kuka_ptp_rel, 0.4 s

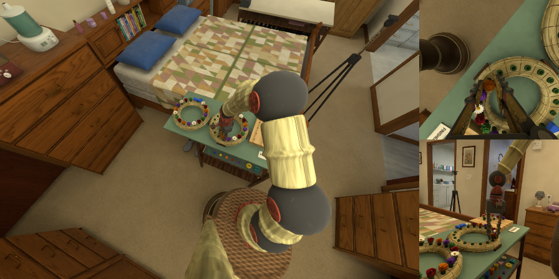R joints -27 18 35 97 0 30 82, 490 236 874, -1 0 -100, 82 58 -1, 29. Torso joints 246. Base. Camera 38 211 1717, 43 12 -89, 26 -97 0

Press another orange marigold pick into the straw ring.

PTP_REL {A1 -0.07, A2 1.12, A3 0.53, A4 -0.56, A5 -0.01, A6 -1.05, A7 0.08}
GRIP(23.3)
